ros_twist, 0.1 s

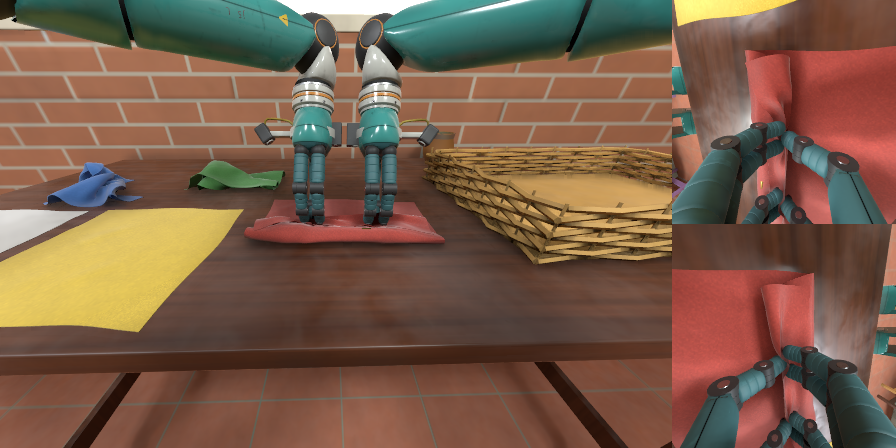R 498 -60 25, -37 1 -93, -93 3 37, 0, tips 0 -6 143, 12 7 145, -12 8 145. L 499 36 26, -37 2 -93, 93 -4 -37, 0, tips 0 6 144, 12 -7 145, -12 -7 145. Base. Head 0 29. Camera 192 0 177, 88 0 -48, 0 -100 0

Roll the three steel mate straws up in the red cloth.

right_twist: {linear: {x: 0.006, y: -0.003, z: 0.010}, angular: {x: 0.00, y: 0.00, z: 0.00}}
right_gripper: {position: 0.011}
right_thumb: {thumb_x: 0.000, thumb_y: -0.032, thumb_z: 0.001}
right_index: {index_x: 0.000, index_y: 0.031, index_z: 0.001}
right_middle: {middle_x: 0.000, middle_y: 0.021, middle_z: 0.002}
left_twist: {linear: {x: 0.005, y: -0.001, z: 0.003}, angular: {x: 0.00, y: -0.04, z: 0.07}}
left_gripper: {position: 0.011}
left_thumb: {thumb_x: 0.000, thumb_y: 0.041, thumb_z: 0.012}
left_index: {index_x: 0.000, index_y: -0.032, index_z: 0.001}
left_middle: {middle_x: 0.000, middle_y: -0.032, middle_z: 0.001}
cmd_vel: {linear: {x: 0.000, y: 0.000}, angular: {z: 0.00}}
head: {pan: 0.00, tilt: 0.00}
